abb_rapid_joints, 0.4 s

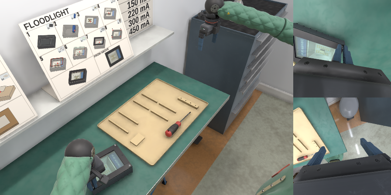R joints 107 59 -86 98 -79 107 -140, 759 -409 235, 0 0 -100, 0 -100 0, 110. L joints 122 79 -116 124 97 -91 -136, 586 451 63, -1 0 -100, -1 100 0, 8. Torso joints 455. Camera 150 557 863, 56 -48 -68, -67 -75 -2
T_ROB_R: MoveAbsJ [106.7,59.3,-85.8,97.6,-79.0,106.9,-139.8], vmax, fine, tool0;
T_ROB_R: g_MoveTo 110.0;
T_ROB_L: MoveAbsJ [122.1,79.2,-116.5,124.1,97.5,-91.1,-135.6], vmax, fine, tool0;
T_ROB_L: g_MoveTo 7.5;
Set_torso [454.9];

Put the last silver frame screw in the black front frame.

T_ROB_L: MoveAbsJ [121.8,79.2,-116.2,124.1,97.4,-91.0,-166.6], vmax, fine, tool0;
T_ROB_L: g_MoveTo 12.5;
